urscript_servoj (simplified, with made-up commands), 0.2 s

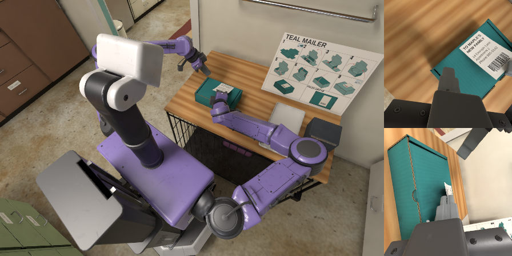R joints 100 23 72 115 -146 -58 30, 533 99 117, 74 55 -38, 42 7 91, 0. L joints 129 54 50 98 -47 -56 2, 601 225 137, 39 -38 -84, -69 -72 0, 0. Torso joints 496. Base. Camera -5 -237 798, 37 39 -85, 65 -76 -7
right: servoj([1.7540, 0.4098, 1.2493, 2.0006, -2.5451, -1.0151, 0.5263])
right: rq_move(255)
left: servoj([2.2485, 0.9405, 0.8744, 1.7065, -0.8280, -0.9849, 0.0405])
left: rq_move(255)
set_torso([0.496])
set_base([0.000, 0.000, 0.0000])

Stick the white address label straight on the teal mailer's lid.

right: servoj([1.7100, 0.4069, 1.2325, 2.0094, -2.6032, -1.0383, 0.5616])
left: servoj([2.2207, 0.7900, 0.8828, 1.6734, -0.8413, -0.9065, 0.1169])
set_base([0.000, 0.000, -0.0003])
